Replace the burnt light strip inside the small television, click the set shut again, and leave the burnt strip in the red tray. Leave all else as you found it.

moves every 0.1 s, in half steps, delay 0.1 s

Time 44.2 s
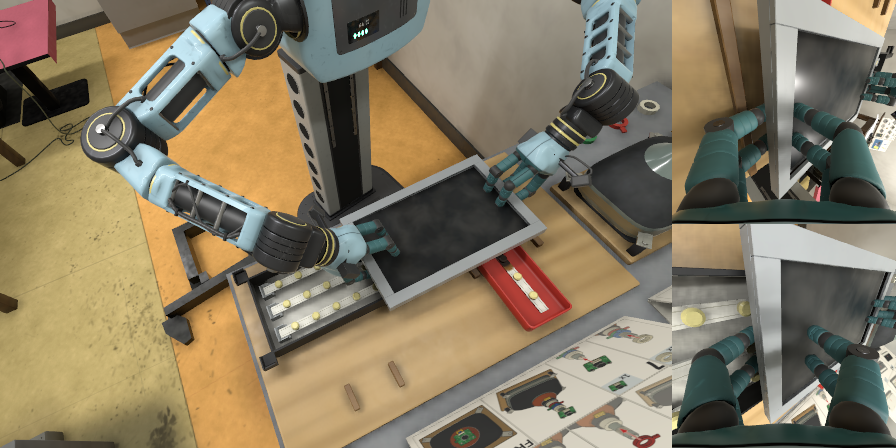C558 R506646322558577527569436532047t519468631i519532631m481532631r481468631e410592349 L565645350440575473432434468012t519514628i519486629m481485629r481513627e617590438

R496498499
R494496499
R492496498i500499500
R492496500t500507498i500489498m500489498r500511498
R490496498t500514497i500479495m500479496r500521495
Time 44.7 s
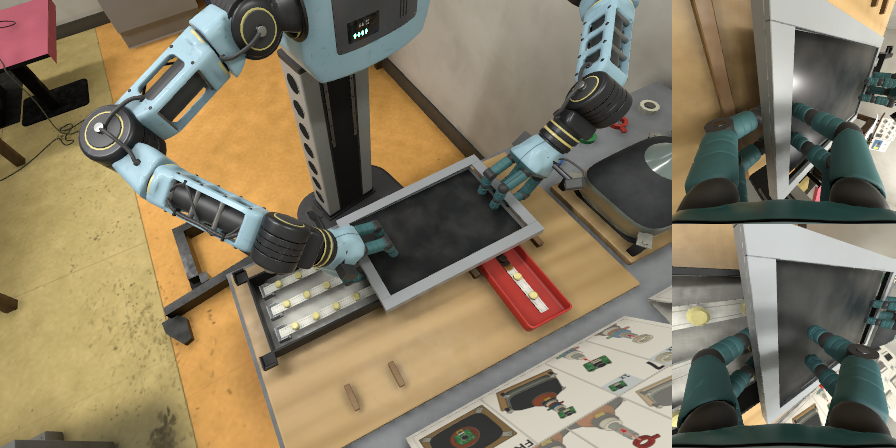C558 R505645322558576527569436532043t519470631i519529631m481530631r481469631e410591349 L563644349440575472432434468012t519514628i519486629m481485629r481513627e616590437

R492496498t500518495i500473491m500473492r500528491
R492496498i500481493m500481493r500520493
R494494501t500512497i500485495m500486495r500519493
R494496501t500508499i500492499m500493499r500513496
Rt500504500i500497501m500499501r500508498
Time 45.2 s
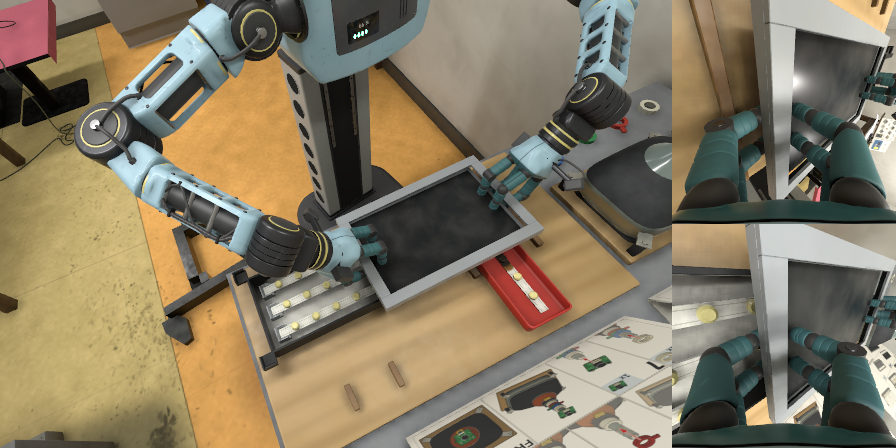C558 R504645321559575528568434532016t519481629i519514628m481514627r481482629e409590349 L563645349440575472432434468013t519514628i519486629m481485629r481513627e616590437

Rt500501500i500500501m500502502r500504499
Rt500500501i500502501m500503501r500502499
Rt500501500r500503499
Ri500500501m500501500r500505498
R497496503i500500501r500504499
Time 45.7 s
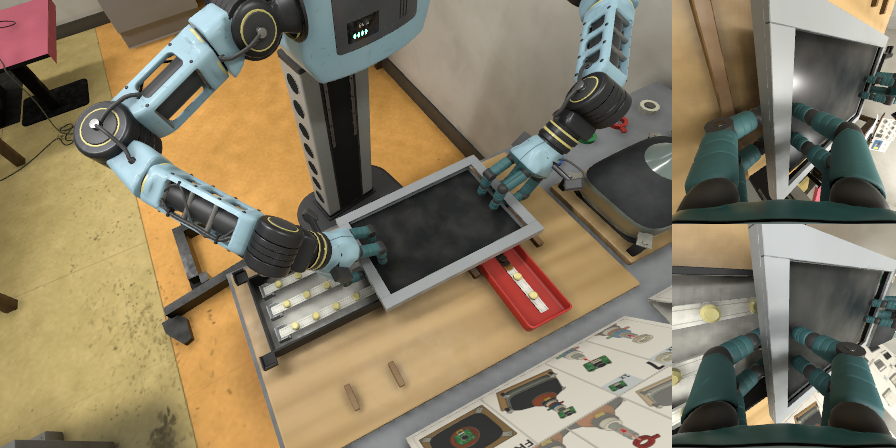C558 R503645321559576528569435532019t519480630i519516629m481517629r481480630e409590349 L563645349440575472432434468012t519514628i519486629m481485629r481513628e616590437

hold
Rt500501499i500501500
Rm500501501
Rt500502499i500498499m500498500r500506498
Rt500508497i500490496m500490497r500514495
Rt500513495i500482492m500482492r500522490
Rm500484493
hold
